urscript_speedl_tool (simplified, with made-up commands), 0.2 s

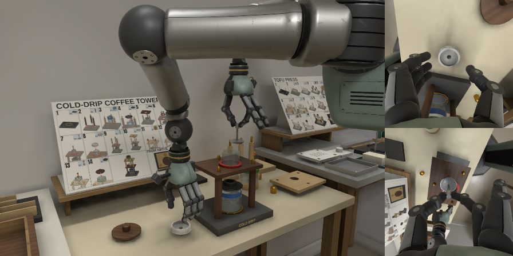R 141 164 906, 0 100 0, 78 0 -62, 8, tips 0 -14 144, 23 89 140, 0 12 146, -23 90 139. L -37 394 778, 1 100 0, -67 0 74, 70, tips 0 45 145, 23 -43 146, 0 -43 147, -23 -43 146. Base. Camera 466, 0 20 98, 100 1 0

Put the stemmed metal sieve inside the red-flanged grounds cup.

right: speedl(in_tool([-0.156, 0.009, -0.004, -0.01, 0.03, 0.00]), a=5)
right: rq_move(255)
right: set_thumb([0.000, 0.000, 0.000])
right: set_index([0.000, 0.000, 0.000])
right: set_middle([0.000, 0.000, 0.000])
right: set_ring([0.000, 0.000, 0.000])
left: speedl(in_tool([0.002, 0.000, 0.000, 0.00, 0.00, 0.00]), a=5)
left: rq_move(111)
left: set_thumb([0.000, 0.000, 0.000])
left: set_index([0.000, 0.000, 0.000])
left: set_middle([0.000, 0.000, 0.000])
left: set_ring([0.000, 0.000, 0.000])
set_base([0.000, 0.000, 0.00])
